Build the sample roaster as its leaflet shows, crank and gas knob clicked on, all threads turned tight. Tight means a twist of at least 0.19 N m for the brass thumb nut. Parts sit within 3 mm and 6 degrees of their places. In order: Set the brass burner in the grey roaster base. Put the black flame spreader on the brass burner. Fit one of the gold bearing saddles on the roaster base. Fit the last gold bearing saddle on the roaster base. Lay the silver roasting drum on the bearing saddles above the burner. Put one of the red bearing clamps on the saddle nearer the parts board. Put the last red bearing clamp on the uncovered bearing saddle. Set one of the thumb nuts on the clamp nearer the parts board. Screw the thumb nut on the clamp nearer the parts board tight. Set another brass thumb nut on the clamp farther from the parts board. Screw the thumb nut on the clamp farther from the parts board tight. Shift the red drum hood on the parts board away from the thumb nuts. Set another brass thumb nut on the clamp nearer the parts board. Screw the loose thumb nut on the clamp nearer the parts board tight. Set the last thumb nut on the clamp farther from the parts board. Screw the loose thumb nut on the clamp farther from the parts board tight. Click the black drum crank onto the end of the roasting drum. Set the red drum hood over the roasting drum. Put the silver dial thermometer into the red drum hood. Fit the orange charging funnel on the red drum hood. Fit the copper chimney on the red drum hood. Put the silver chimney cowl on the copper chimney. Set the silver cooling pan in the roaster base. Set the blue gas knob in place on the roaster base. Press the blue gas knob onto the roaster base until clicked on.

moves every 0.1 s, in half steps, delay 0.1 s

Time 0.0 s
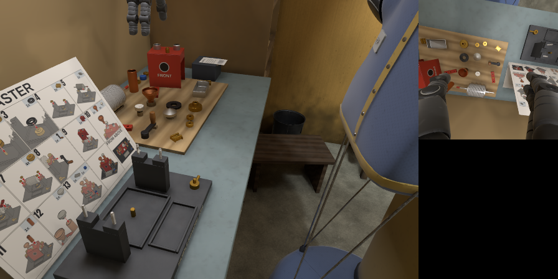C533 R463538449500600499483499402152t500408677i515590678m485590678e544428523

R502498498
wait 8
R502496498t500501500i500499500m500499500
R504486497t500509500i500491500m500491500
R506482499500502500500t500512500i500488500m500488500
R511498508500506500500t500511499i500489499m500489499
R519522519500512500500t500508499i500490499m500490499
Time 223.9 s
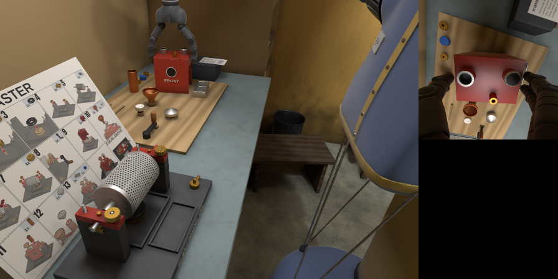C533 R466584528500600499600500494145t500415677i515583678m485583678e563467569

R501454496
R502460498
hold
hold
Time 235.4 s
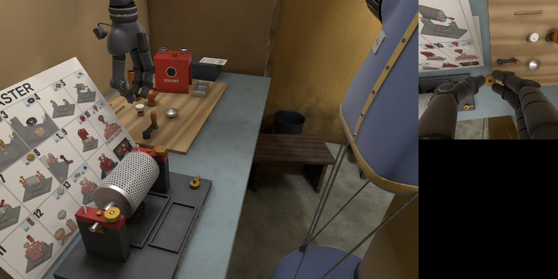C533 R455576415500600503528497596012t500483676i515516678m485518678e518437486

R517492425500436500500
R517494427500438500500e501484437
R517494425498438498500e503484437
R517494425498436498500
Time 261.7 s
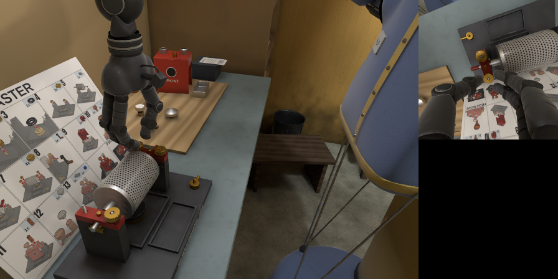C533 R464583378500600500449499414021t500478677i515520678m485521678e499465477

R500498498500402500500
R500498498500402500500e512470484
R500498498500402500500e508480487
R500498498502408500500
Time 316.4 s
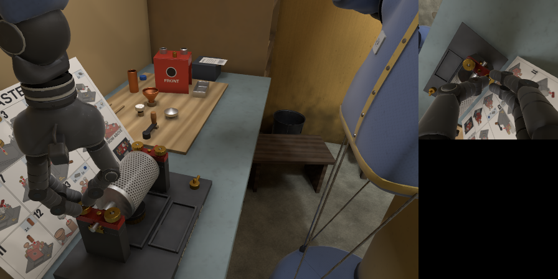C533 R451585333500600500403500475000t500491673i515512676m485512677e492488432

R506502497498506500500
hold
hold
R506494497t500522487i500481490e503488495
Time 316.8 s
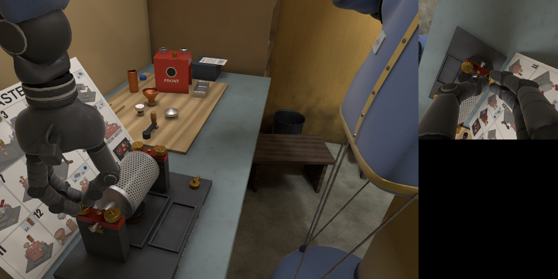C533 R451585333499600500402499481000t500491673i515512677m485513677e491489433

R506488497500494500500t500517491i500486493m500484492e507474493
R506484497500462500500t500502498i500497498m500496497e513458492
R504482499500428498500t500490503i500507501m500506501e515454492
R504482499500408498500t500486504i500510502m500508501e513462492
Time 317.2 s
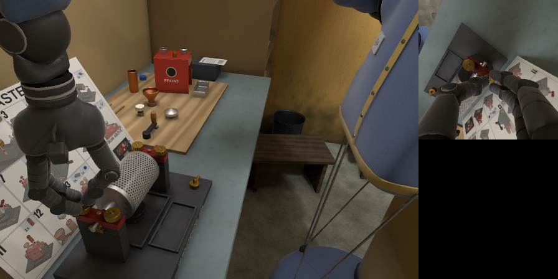C533 R451584333499600500407499462000t500491673i515512676m485513677e493483432

R502490502500402500500i500510502m500508501e511466492
R498498502500400500500t500494501i500505501m500505501e513468492
R498500502500398498500t500499500i500501500m500501500
R500498500500398498500e516466487
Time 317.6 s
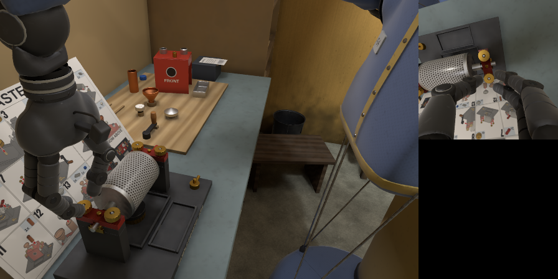C533 R451583333500600500466500406021t500478677i515521678m485521678e497473430

R500496500500398500500
R500496500500398500500
R500498500500406500500
R500498500500414500500
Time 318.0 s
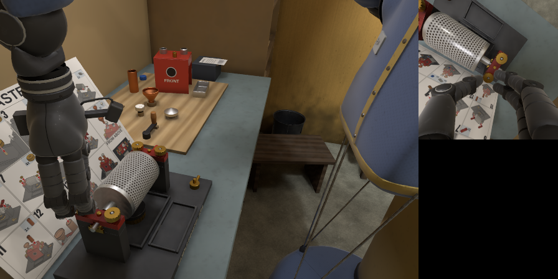C533 R451583333500600500531500405021t500478677i515521678m485521678e500466427

R500496500500410500500
R500498500500400500500
R500498500500400500500
R502496500500408498500
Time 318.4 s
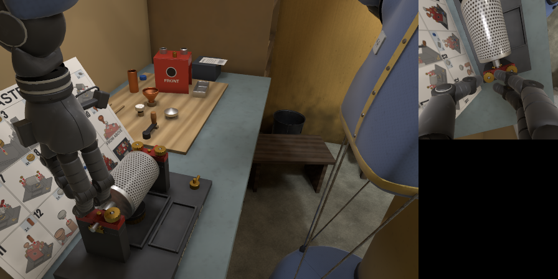C533 R450583333500600500586500448020t500478677i515521678m485521678e504459424

R502496498500414500500e503496495
R502496498498416500500e498502500
R500498500500418500500e496508501
R502496500500418500500e492512503
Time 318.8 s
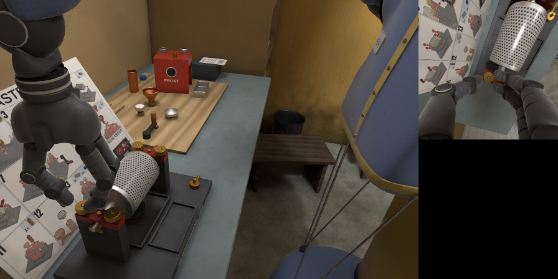C533 R450583333500600500599500511020t500478677i515521678m485521678e506456422

R504498497500416500500e494510501
R504498499500416500500e496508501
R504498499500416500500e499504496
R504496499500416500500e498506498
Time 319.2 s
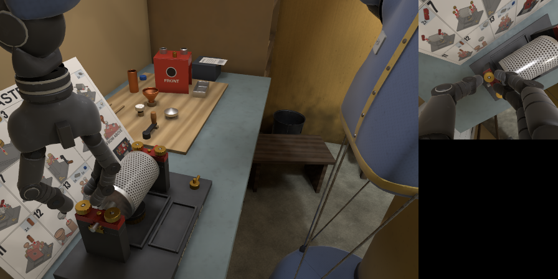C533 R450583332500600500574501567020t500478677i515521678m485521678e506457422

R504496499500416500500e497504496
R504498499500416500500e497504496
R502498500500416500500e496506499
R504498501500418500500e498504498
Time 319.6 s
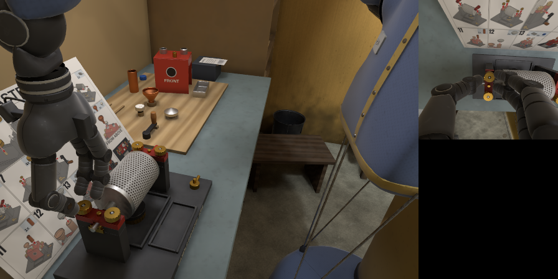C533 R451583332499600500520500598020t500478677i515521678m485521678e506456422

R504498501500418500500e498504500
R504498501500416500500e500502498
R504502501500416500500e494510501
R504506501500416500500e495510497
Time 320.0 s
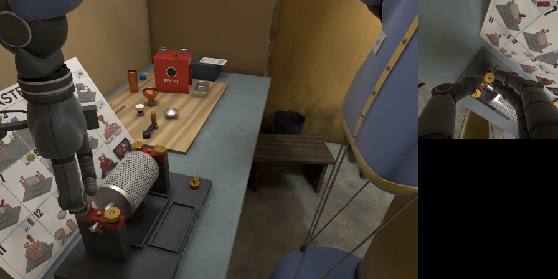C533 R451583332499600499451500587020t500478677i515521678m485521678e506456423

R502510502500432500500e495510495
R502510500500466500500e492516497
R504506499e488520502
R502502500500500500500
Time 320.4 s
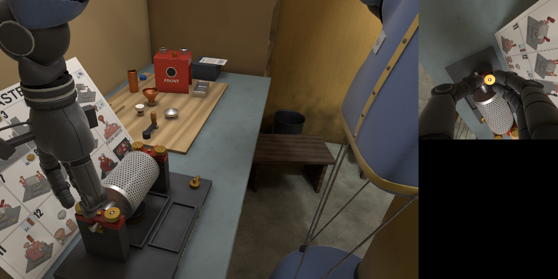C533 R451586332500600499427500568020t500478677i515521678m485521678e505458423

hold
hold
Rt500503500i500497500m500497500
Rt500505500i500495500m500495500
R502498502t500505500
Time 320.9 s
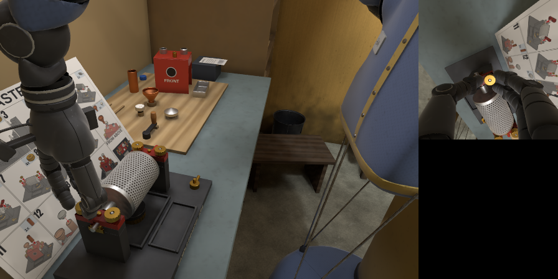C533 R451586332500600499427500568018t500479677i515520678m485520678e505459423

Rt500505500i500495500m500501500
Rt500510496i500493497m500492497
Rt500521490i500484493m500483493
Rt500525486i500480491m500479491
Rt500519491i500487495m500485494
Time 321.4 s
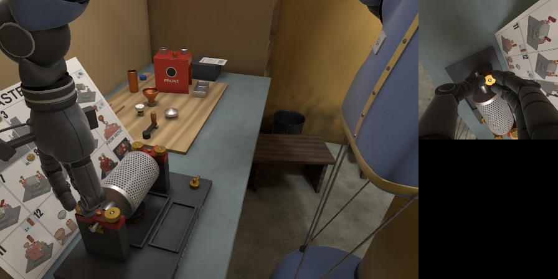C533 R451586332500600499427500568008t500484676i515514677m485516677e505459423

R504502499500504500500i500488495m500486494
R504502499500540500500t500513494i500487495m500485494
R502500500500582500500
R502500500500604500500t500514493i500486494m500484493
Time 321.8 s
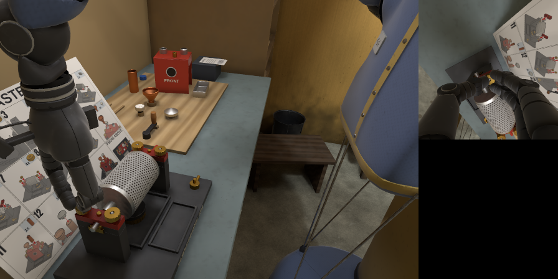C533 R451585332499600499436500577000t500491673i515513676m485515677e504460424

R502502498500608500500
R504502497500608500500t500516492i500485493m500483493
R504502497500606500500
R504502497500604500500t500517491i500484493m500482492
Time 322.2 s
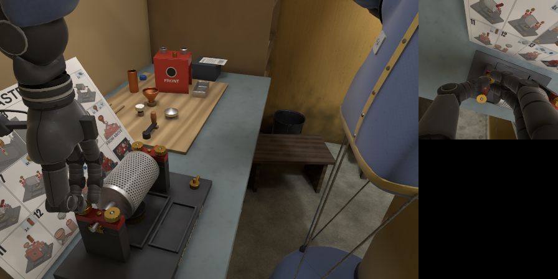C533 R450585332499600499508501600000t500491673i515512677m485514677e498469428

R504502499500604500500
R504502499500604500500t500518490i500483492m500481491
R504502497500604500500
R506502497500602500500t500520489i500482491m500480491
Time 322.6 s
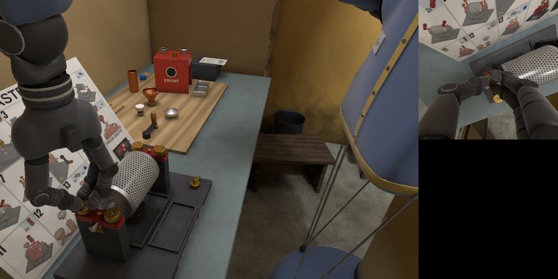C533 R450585333499600500582501558000t500491673i515512677m485514677e494480431

R506502497498600500500
R506502497498598500500t500521488i500481491m500479490
R506502497500598498500e492532501
R506502497500596498500t500523487i500480490m500478490
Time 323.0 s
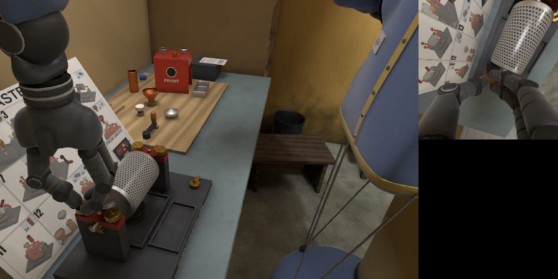C533 R450585333499600500599501487000t500490673i515511677m485514677e492487432

R506502497500594500500e496518503
R506502497498594500500e498508500
R506502497498596500500e498506500
R506502497498596500500e498506498
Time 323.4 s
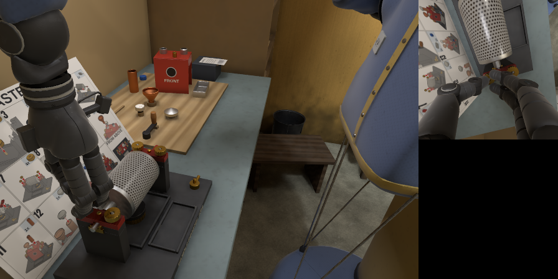C533 R450585333499600500574501432000t500490673i515511677m485513677e492488433

R506502497500582500500e502498498
R504502497500558498500e504492497
R504502497498542498500e505480495
R504502497498536500500e505480495
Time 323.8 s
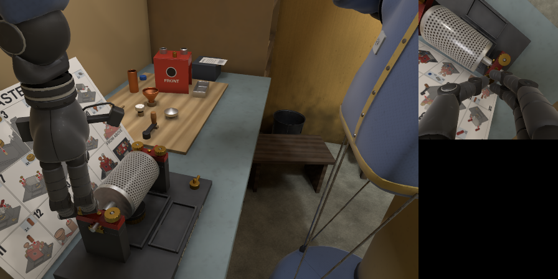C533 R450585334500600500521500402000t500490673i515511677m485513677e492485432

R504502497500534500500e507480495
R504502497500534500500e507480495
R504502497500530500500e507480495
R504502497498522500500
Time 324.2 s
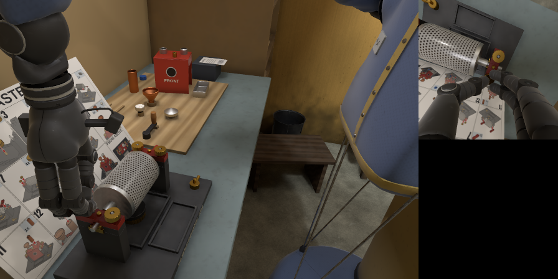C533 R450585333500600500499500400000t500490673i515511677m485513677e494480431

R504502497498516500500e500500498
R504502497500514500500
R504502497500514500500e503494495
R502498500500496500500e498504500
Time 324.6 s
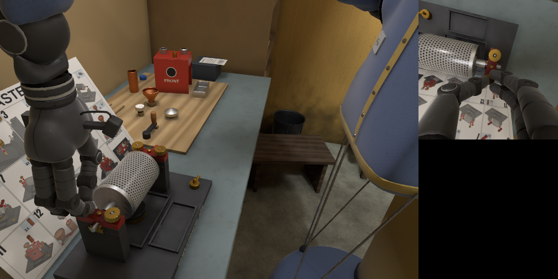C533 R451585333500600500486500401000t500490673i515511677m485514677e495478431

hold
hold
hold
hold
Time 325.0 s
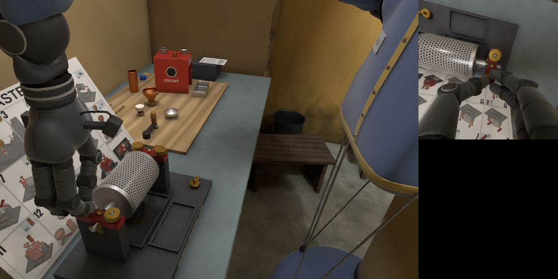C533 R450585333500600500488500401000t500490673i515511677m485513677e495478431

R502486500t500520488i500483491m500481490e504492497
R502472500t500505496i500496497m500494496e512472496
R502452500t500486502i500512501m500510500e519450493
R503434504t500478503i500520502m500517501e527430494
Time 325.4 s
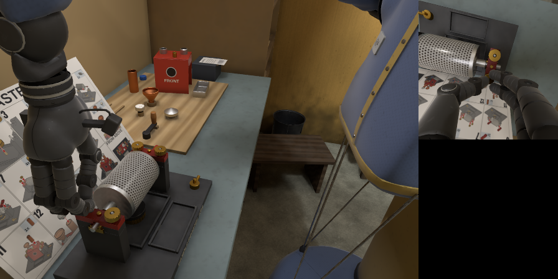C533 R450583333500600500488500401000t500493672i515509675m485512676e495476431

R505440521500490500500e527430508
R502450542500478500500e519446534
R501470575500464500500e508460568
R505492600500452498500e503468590
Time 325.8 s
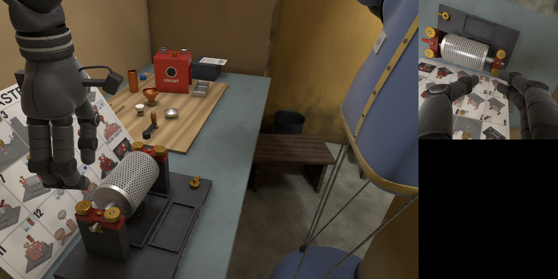C533 R451571339499600500499500400038t500469676i515530678m485530678e501461433

R506504610500448498500e504474598
R508512610500448498500e506480594
R510514608500446498500e507486592
R508516606500446498500e504498594
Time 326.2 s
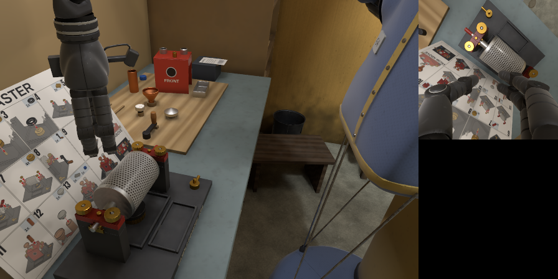C533 R452573363500600499538499407039t500468676i515530678m485530678e502454454

R506518606500448498500e507498590
R506518606502448498500
R508516606502446500500
R509516604500446500500
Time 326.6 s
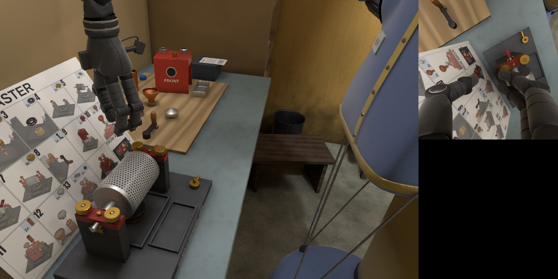C533 R453577387500600499571499430039t500468676i515530678m485530678e505452474

R508516606500448498500e525486571
R506516606502448498500
R507520602502448500500
R507526602500448500500
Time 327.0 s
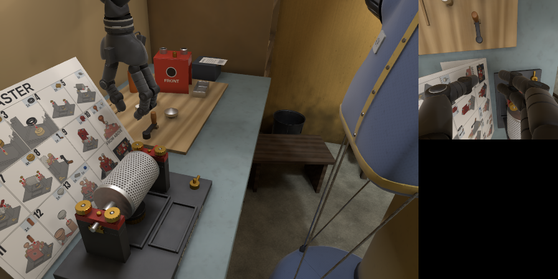C533 R454581410501600499593499463039t500468676i515530678m485530678e511448491

R506536598500450498500e521502558
R505546590500454498500e509524559
R504556566502466500500e492554558
R504564544502478500500e483556539
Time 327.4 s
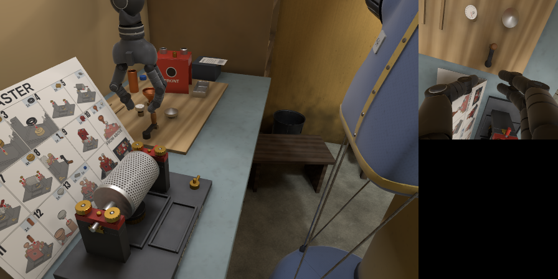C533 R455591431502600499600498498039t500468676i515530678m485530678e515449505

R505558518500488500500e482546515
R502546502e480548513
R504536497e481544509
R502526498e486528504
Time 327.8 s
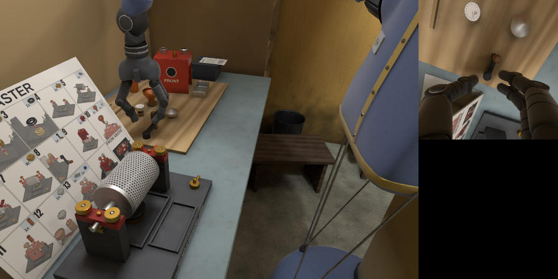C533 R455603435502600499600498506039t500468676i515530678m485530678e512460511

R502512498e492516499
Re496508499
hold
hold
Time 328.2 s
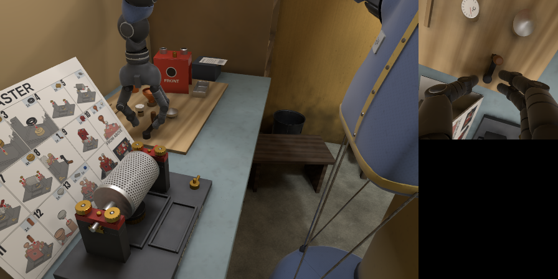C533 R455606435502600499600498506039t500468676i515530678m485530678e511463511

hold
hold
R501498496
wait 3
R499508496502498500500
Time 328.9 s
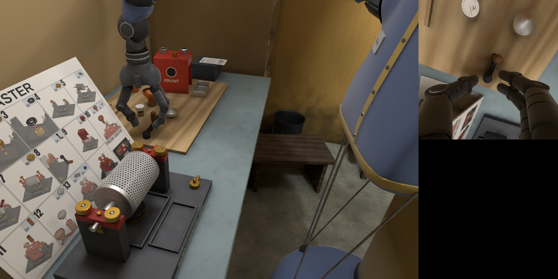C533 R455606435501600499600499506039t500468676i515530678m485530678e511463511

R497518496502494500500
R497522496
R500520498
R502516498
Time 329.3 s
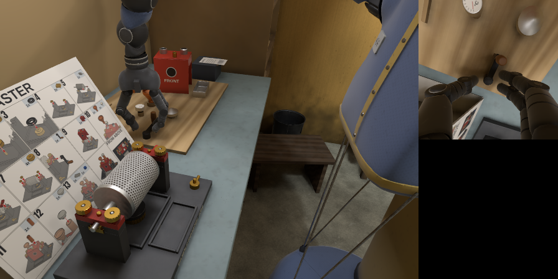C533 R455609435502600500600498508039t500468676i515530678m485530678e509465510

R502512498
R502508498
R502506498
hold
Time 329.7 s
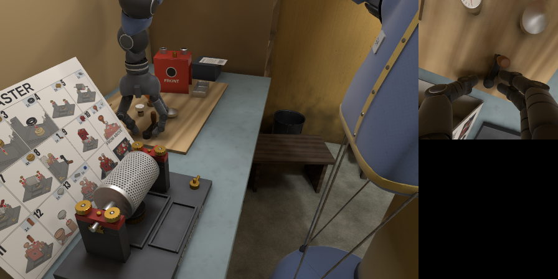C533 R455613435502600500600498508039t500468676i515530678m485530678e508468510

R502500498
hold
hold
Rt500508501i500506500m500494501
Rm500495501
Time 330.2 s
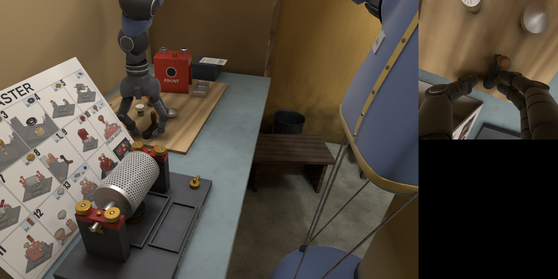C533 R455613435502600500600498508039t500469677i515530678m485530678e507468509

Rt500508500i500505500m500495501
Rt500508499m500494501
Rm500494500
Rm500493500
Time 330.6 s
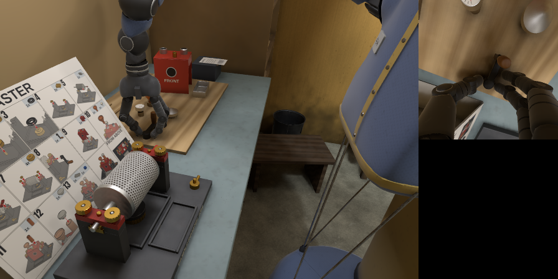C533 R455613435502600500600498508026t500480677i515536678m485522680e507468510

Rt500503500m500492499
Rt500504500m500492498
Rt500506499
Rt500508498
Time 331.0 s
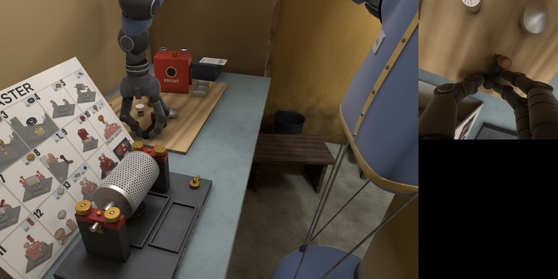C533 R455613435502600500600498508025t500480677i515536678m485520680e507468510

Rt500508497
Rt500508497
Rt500508496
R502494498
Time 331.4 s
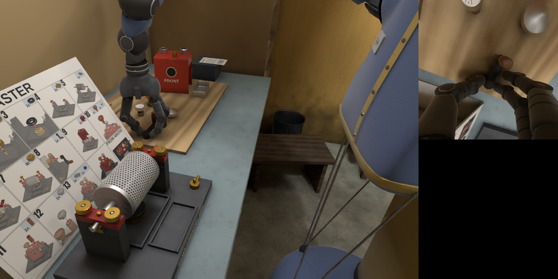C533 R455613435502600500600498508024t500482677i515536678m485521680e507468510

R502492498
R502488498
R504486497
R502484498
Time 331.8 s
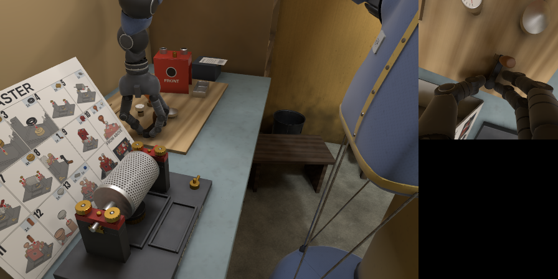C533 R454612435502600500600498508023t500483676i515536678m485522680e508467510

R502484498
hold
hold
hold
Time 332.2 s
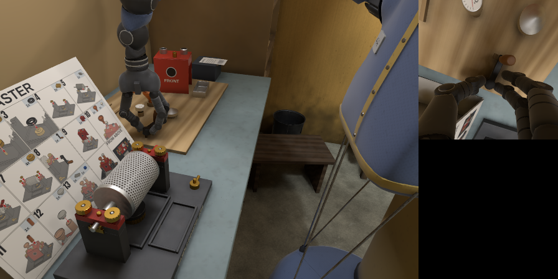C533 R455610435502600500600498508023t500484676i515536678m485522680e509466510

R502490498t500499501
R502480498t500499500m500495498
R502470498m500495499
R502466498t500502499
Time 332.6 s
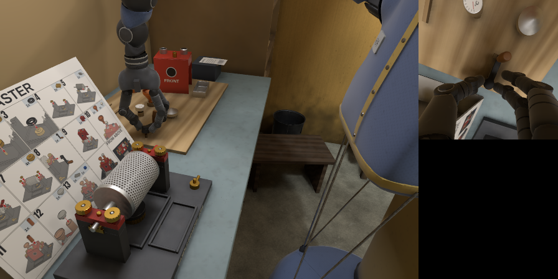C533 R455608435502600500600498508025t500481677i515536678m485521680e509465510

R502462498
R500458500e512476502
R500458500e514474502
R502460498
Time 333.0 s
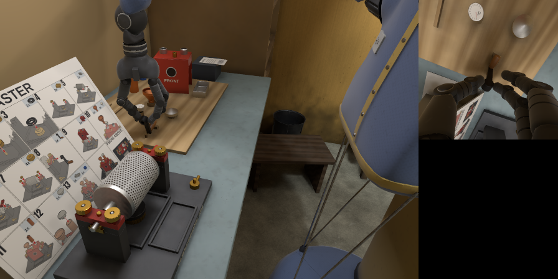C533 R455598435501600500600499508025t500481677i515536678m485521680e513459511

R502468498
R502474498
R502484498
hold
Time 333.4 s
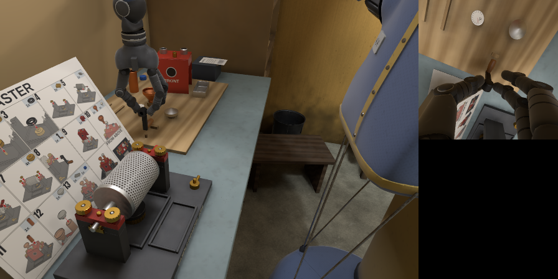C533 R455593435502600500600498508025t500481677i515536678m485521680e514456511

hold
hold
R502490498
R502484498
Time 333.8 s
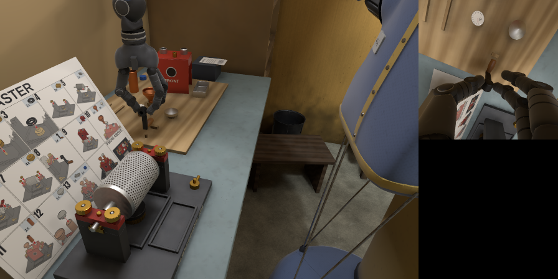C533 R455593435502600500600498508025t500481677i515536678m485521680e514456511

R502486498
hold
hold
hold
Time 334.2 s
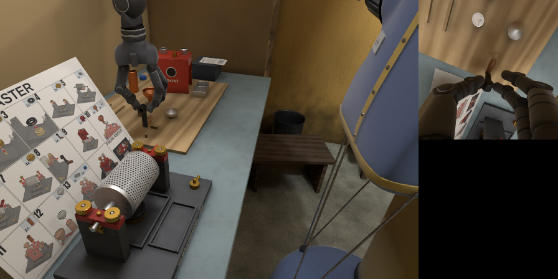C533 R455591435502600500600498508025t500481677i515536678m485521680e515455511

Rt500502500m500487496
Rt500503500
Rt500505500
Rt500508499
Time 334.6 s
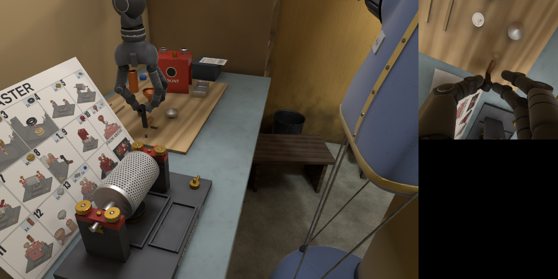C533 R455591435502600500600498508025t500479678i515536678m485518680e515455511

Rt500511497
Rt500513495
hold
hold
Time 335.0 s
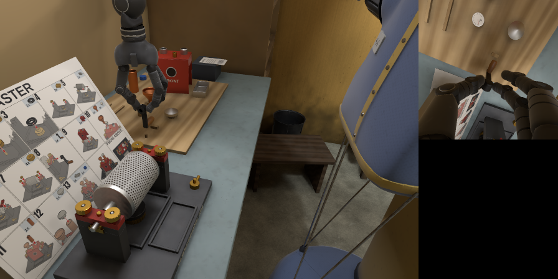C533 R455591435502600500600498508023t500482677i515536678m485520680e515455511

hold
R505480491
R511466478498498502500
R523468450
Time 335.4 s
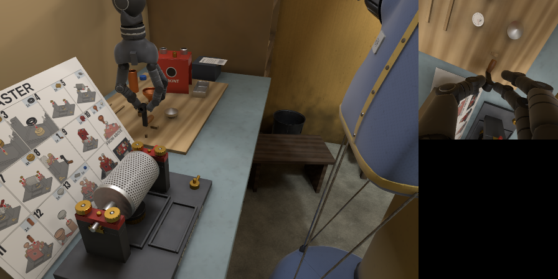C533 R455588433501600499600499509023t500483677i515536678m485521681e516453511

R536480426498498500500e491490469
R540490413498498500500e486494460
R540496413498498502500e482500460
R540500415496498503500e480506462
